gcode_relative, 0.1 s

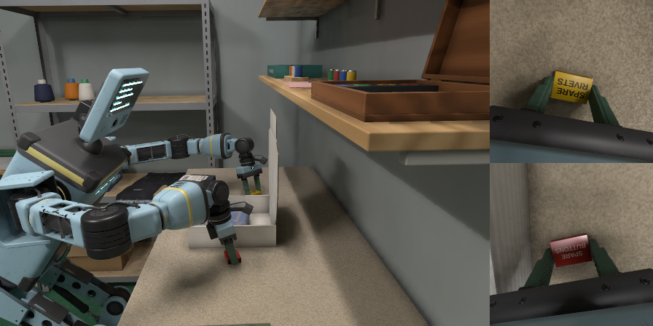R 618 -206 16, 23 7 -97, 26 -97 -1, 55. L 702 320 16, 16 -18 -97, -74 -67 0, 55. Base. Camera 650 -1147 561, 1 96 -27, 100 -2 -1

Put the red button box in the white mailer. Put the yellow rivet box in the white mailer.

T1 G91 G1 X0.0 Y0.0 Z0.0 A0.0 B0.0 C0.0 S48.9
T2 G91 G1 X0.0 Y0.0 Z0.0 A0.0 B0.0 C0.0 S49.4
